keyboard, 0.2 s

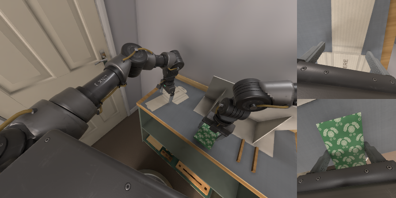R 319 508 225, 0 100 0, 70 0 -71, 86. L 127 526 514, 0 100 0, -45 0 89, 108. Base. Camera 571, 0 74 67, 100 0 0

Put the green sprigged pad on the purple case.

R> x8 L> d5 f7 w7 q5
